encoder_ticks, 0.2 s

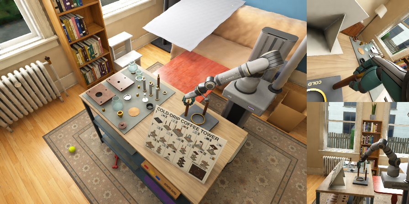R joints -35 40 -65 120 -121 -15 166, 456 -202 154, 0 0 -100, 60 -80 0, 16, tips 12 23 104, 18 53 106, 3 50 105. Torso joints 586. Base. Camera 1162 181 1063, -47 -46 -75, -70 72 -1
1645,2506,1311,3417,674,1878,3932,16,12,23,104,18,53,106,3,50,105,586,0,0,2048

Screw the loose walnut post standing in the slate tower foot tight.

1642,2504,1308,3418,672,1876,3932,19,13,21,104,18,55,106,3,53,105,586,0,0,2048
